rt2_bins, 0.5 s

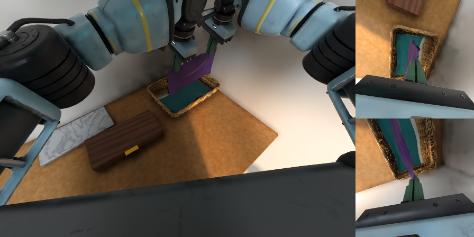R 702 -205 218, 21 5 -98, 85 49 21, 2. L 607 -51 217, 18 11 -98, 85 49 21, 2. Base. Head -7 56. Camera 188 -8 507, 55 -7 -83, -12 -99 0

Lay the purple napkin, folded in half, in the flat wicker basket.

0 163 156 117 144 101 127 252 163 154 117 143 101 127 254 128 128 128 128 128
